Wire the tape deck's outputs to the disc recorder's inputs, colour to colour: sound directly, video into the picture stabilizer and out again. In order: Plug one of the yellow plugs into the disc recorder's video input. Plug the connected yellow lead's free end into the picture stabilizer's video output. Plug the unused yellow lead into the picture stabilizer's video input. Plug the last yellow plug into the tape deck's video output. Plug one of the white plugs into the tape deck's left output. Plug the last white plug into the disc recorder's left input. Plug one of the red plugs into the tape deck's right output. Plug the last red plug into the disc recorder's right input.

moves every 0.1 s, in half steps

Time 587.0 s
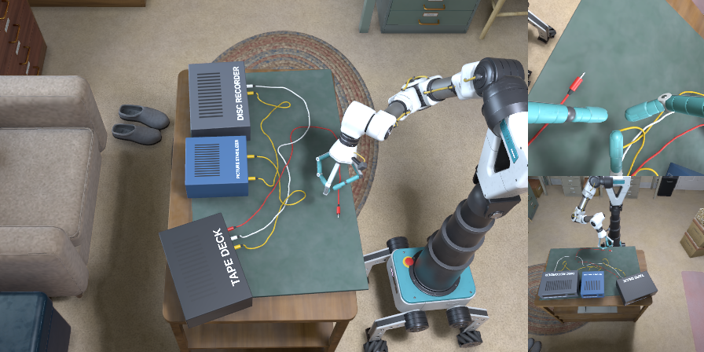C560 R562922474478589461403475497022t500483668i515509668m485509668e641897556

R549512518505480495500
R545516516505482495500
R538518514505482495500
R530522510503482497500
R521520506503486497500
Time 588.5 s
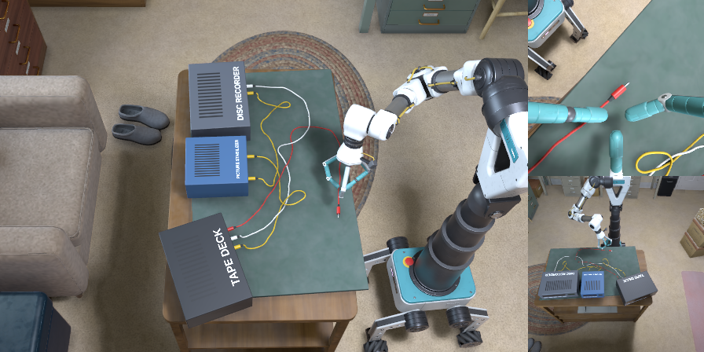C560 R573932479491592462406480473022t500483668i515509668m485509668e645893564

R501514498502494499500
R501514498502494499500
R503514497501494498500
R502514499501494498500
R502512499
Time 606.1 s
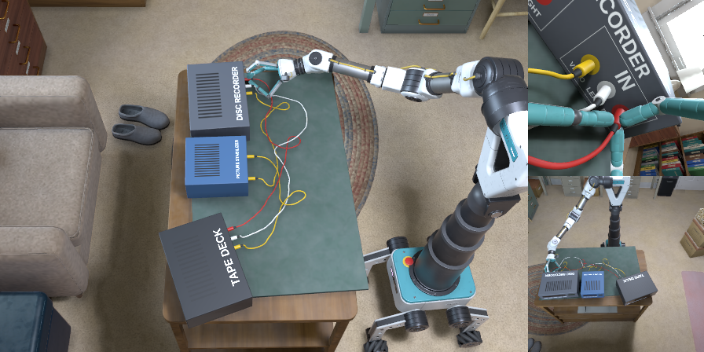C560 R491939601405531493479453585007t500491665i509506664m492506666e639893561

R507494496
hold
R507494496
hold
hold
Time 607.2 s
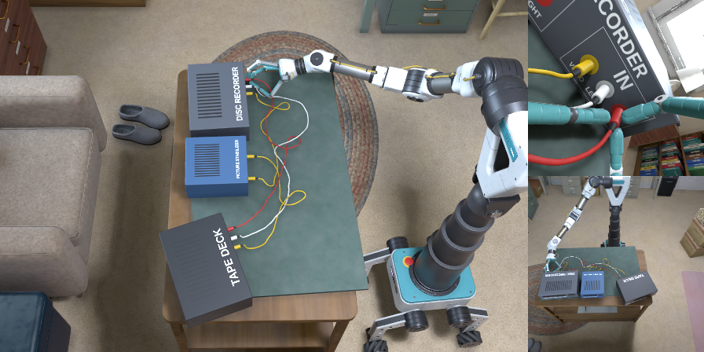C560 R492938601405531493479453585017t500485667i513507667m487508667e640894561

R529488500t500494502i504502502
R539484500501500498500t500496501i501501500m499500500
R545474502501500496500
R545452502503500490500t500500499
R542432499503500482500t500499499i503501500m497502500
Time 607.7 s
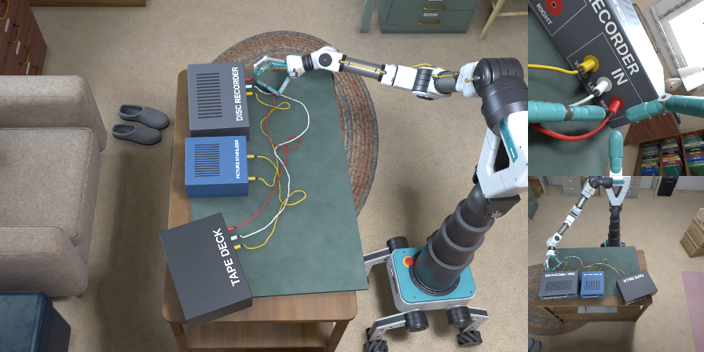C560 R500934602406534494477453585024t500480668i515509667m485509668e649894564

R538412492504500472500t500493499i508504500m492505500
R531404484504500464500t500488503i512506503m489507503
R525406478505500458500i509505503
R518414474504500455500
R512424472504502455500
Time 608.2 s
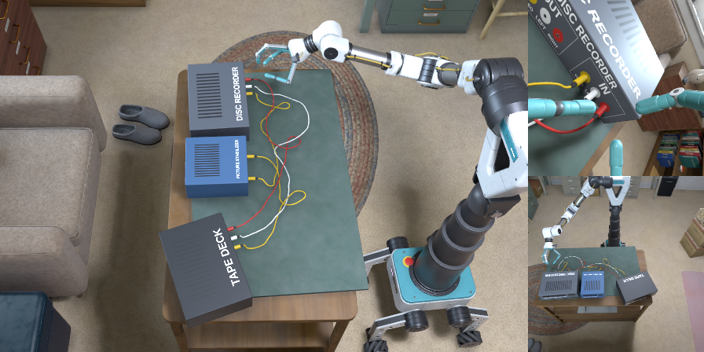C560 R506918598419558494465458584049t500468670i527515670m473516670e652889571

R509432474505502460500
R508446477505500466500
R507460483502500476500
R507476489502500484500
R504486493
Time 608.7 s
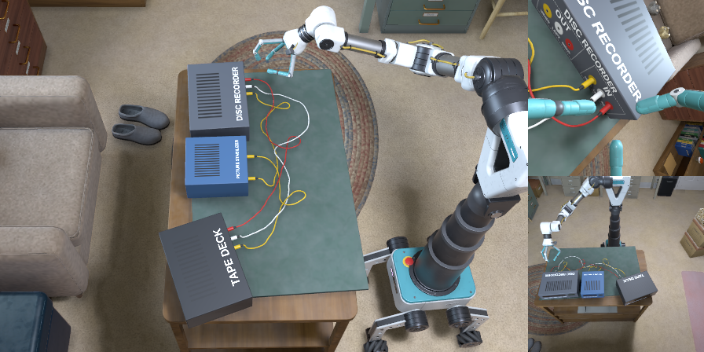C560 R508911595432573497458464583050t500468670i527515670m473516670e645881577

hold
hold
hold
hold
B500506500
B501518500
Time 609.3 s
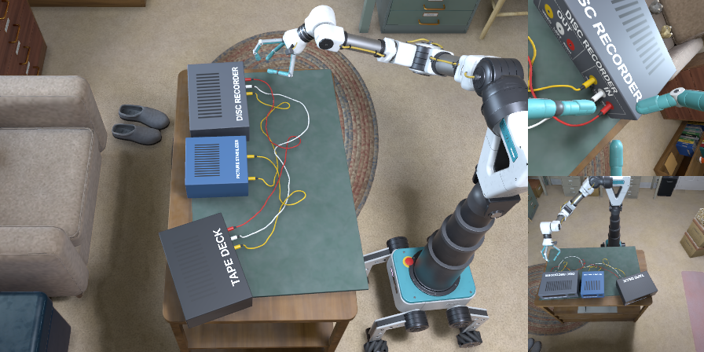C560 R508911595432573496457465583050t500468670i527515670m473516670e644880577

B502531500
B504543499
B504553499
B504560500
B504563500
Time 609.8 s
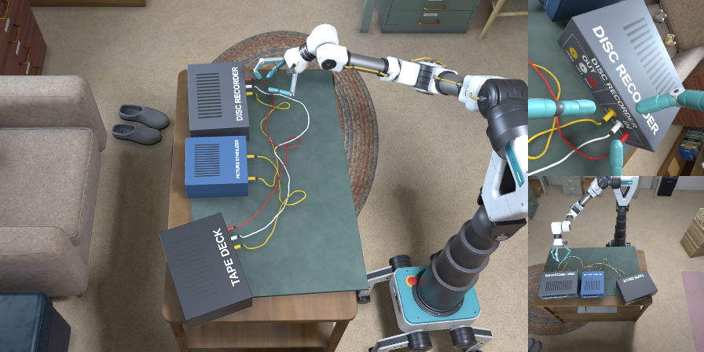C560 R508910571432573497458464583050t500468670i527515670m473516670e645880553

B505564500
B505563499
B505559500
B504553500
B503544500
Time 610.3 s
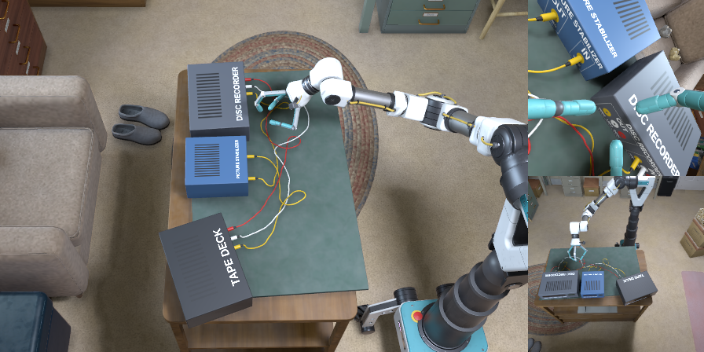C560 R509910537432573497458464583050t500468670i527515670m473516670e646880521

B502534500
B502522500
R502502507 B501510500
hold
hold
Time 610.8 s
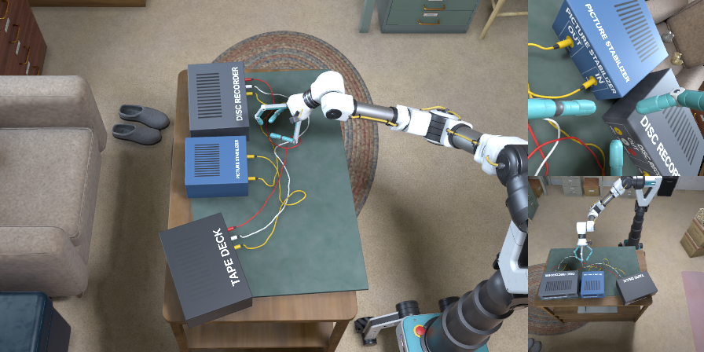C560 R510910528432573497458464583050t500468670i527515670m473516670e646880511

hold
hold
hold
hold
hold
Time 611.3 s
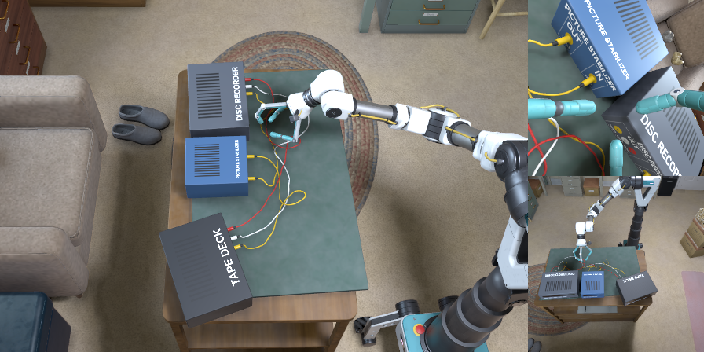C560 R510910529432573497458465583050t500468670i527515670m473516670e646880511

hold
hold
hold
R505490481500498500500t500495513i505503513m495503513
R509482461t500489528i509506528m490505528
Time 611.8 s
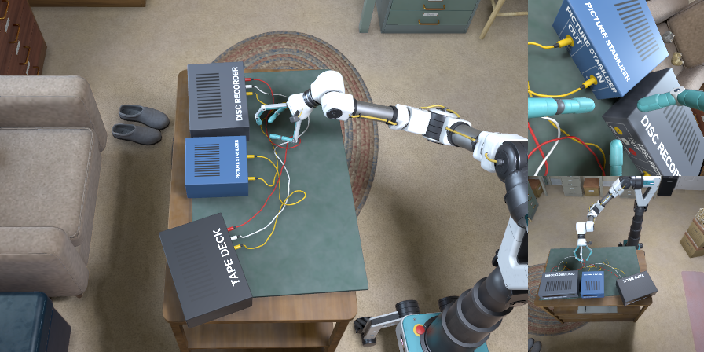C560 R510910527432573496457464583059t500464680i531518680m469518680e646880511

R513472431501494498500t500490523i510506524m490506524
R517464407501494496500t500492511i511506513m489506513
R518462387501492496500t500484503i513508503m487508503
R518464372501490496500t500480502i515509501m485509501
R516472364499490496500t500479501i516509500m484509500
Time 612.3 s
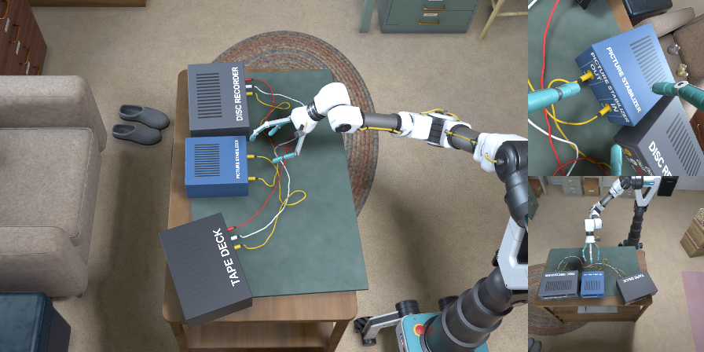C560 R513904507434575494453465581110t500438700i553531699m447531699e647882509

R515480361499490496500t500483500i515509500m485508500
R514488359499490496500t500484500i515508500m485508500
R514492359499490496500t500484500i514508500m486508500
R514494359499490496500
R514492359499490496500
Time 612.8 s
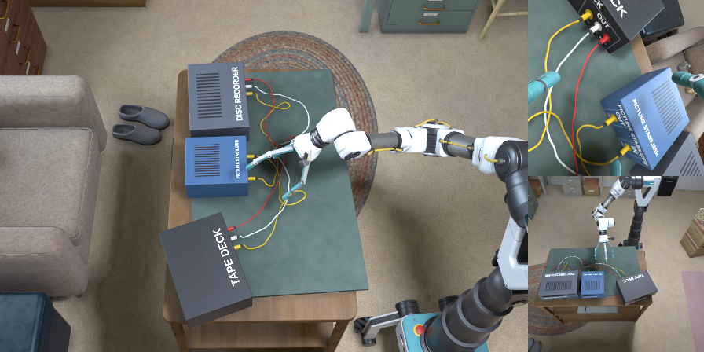C560 R515902478437577489446467577159t500414699i574543700m426543700e642886503

R514492359501490496500
R514492359501490496500
R512494358499490498500
R512494358499492498500e458516449
R514494359499492496500
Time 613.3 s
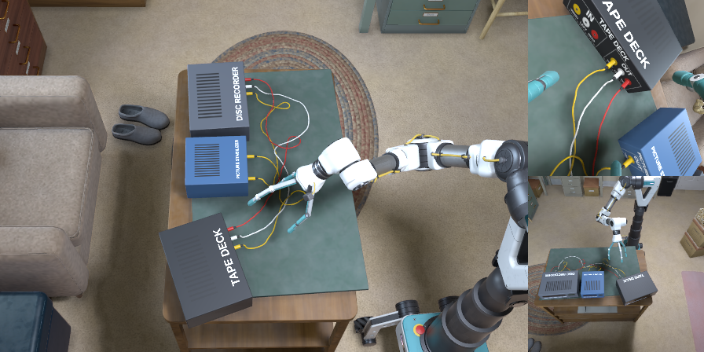C560 R517901449440578486441468574160t500413699i575543700m426543700e633891493

R514492359501490496500
R514492359499490496500
R513494361499490496500
R512494366499492496500
R511494377501492498500
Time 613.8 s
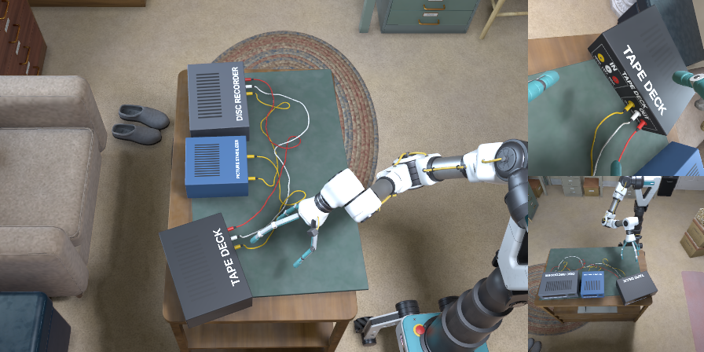C560 R519901421443580482435470570160t500413699i575543700m426543700e623894478

R511494399501492498500
R508494425
R506496456
R504496478
hold
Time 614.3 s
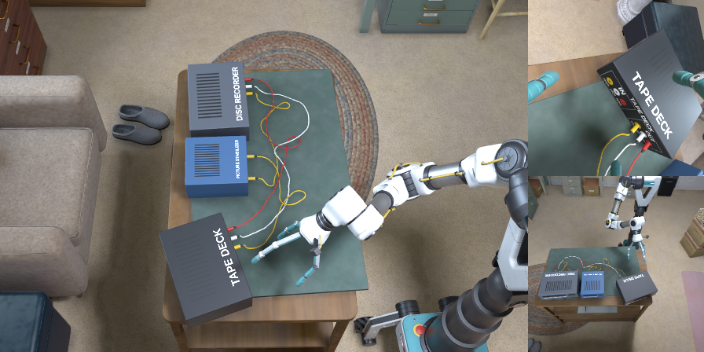C560 R520900409444581481433470568160t500413699i575543700m426543700e618895469

hold
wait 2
R492498485
R477500469
R458502447
R443504428e450480447
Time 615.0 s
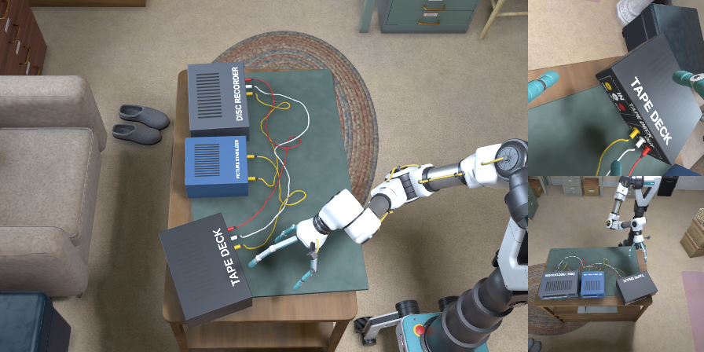C560 R517901405445581481433471568160t500413699i575543700m426543700e616894466

R429504412e441474434
R421504404e438468425
R416506398e440464417
R416506396e441460413
R416504396e444454410
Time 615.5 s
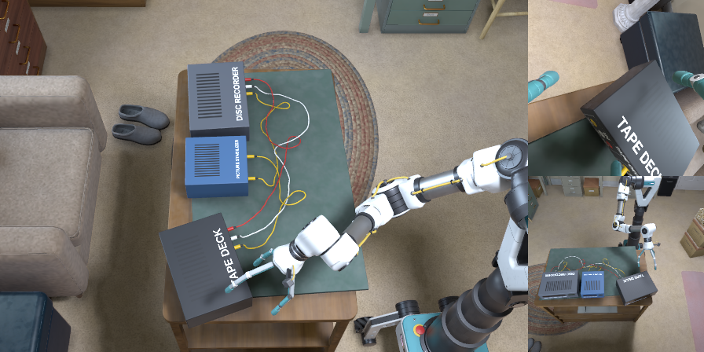C560 R502902389445581481433471568160t500413699i575543700m426543700e603888450

R416504398e446448409
R416504396e449440407
R416504396
R416506396499502502500
R416508398
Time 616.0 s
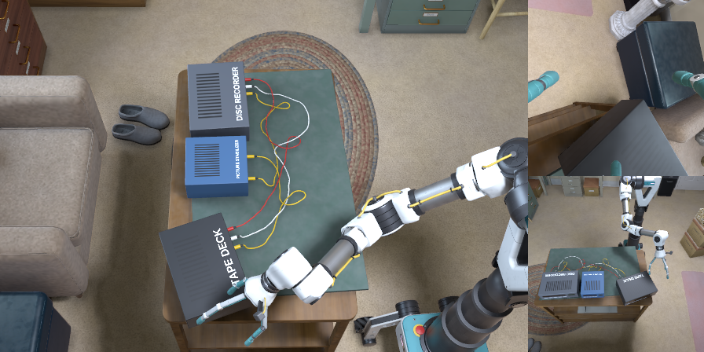C560 R483904366445581481433471568160t500413699i575543700m426543700e592875430

R421520408
R432530423
R448544448
R461552469
R473558484
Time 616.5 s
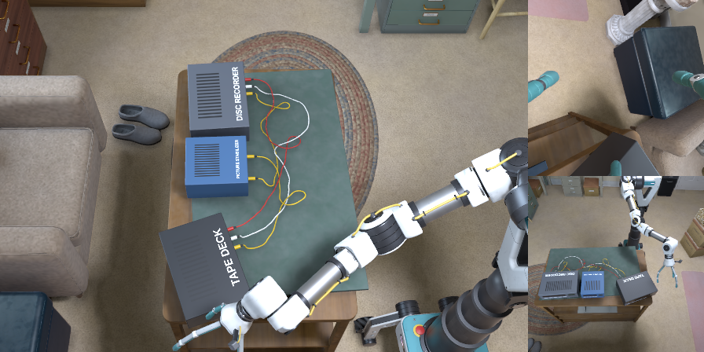C560 R469911352445581481434470569160t500413699i575543700m426543700e588860411

R479558492
R486556496
R488546497
R496530501
R500512500
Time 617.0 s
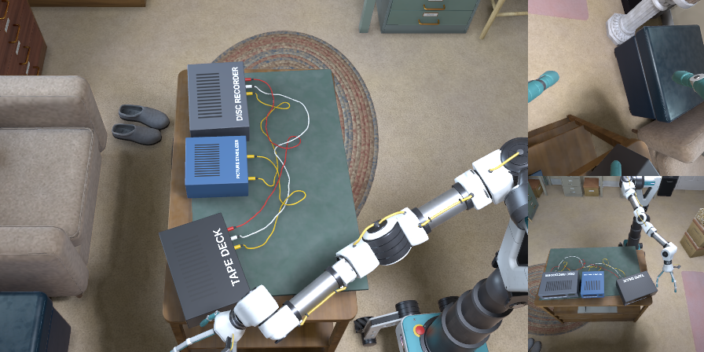C560 R464922350444581481434470569160t500413699i575543700m426543700e588853402

hold
hold
hold
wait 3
R505496505
R504496509
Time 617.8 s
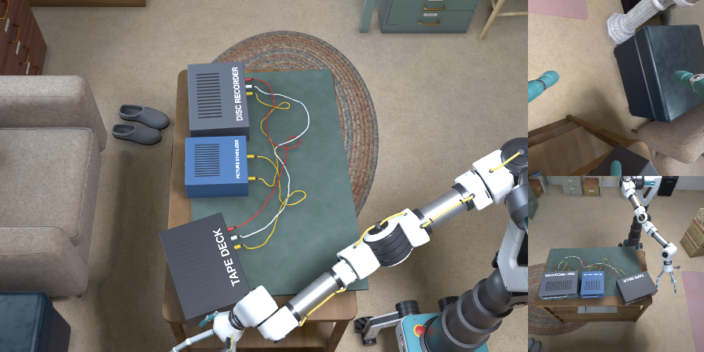C560 R464923351444581481434470569160t500413699i575543700m426543700e588852401

R505498514
R505496514
R505498514
R502496515
R502496515
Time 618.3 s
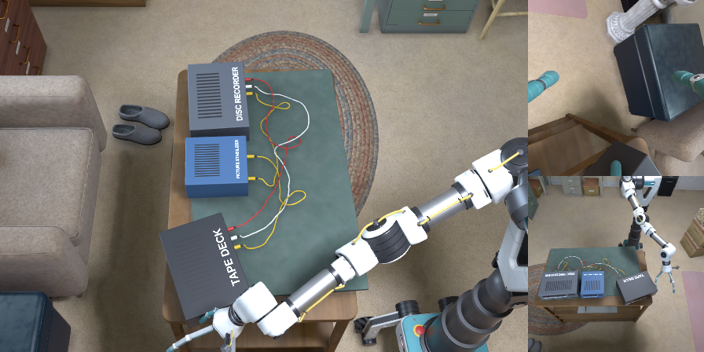C560 R464923353444581481434470569159t500413699i575543700m426543700e588855405

R503496513
R502496515
R502498517m497504499
R499498518
R501498521m495507498
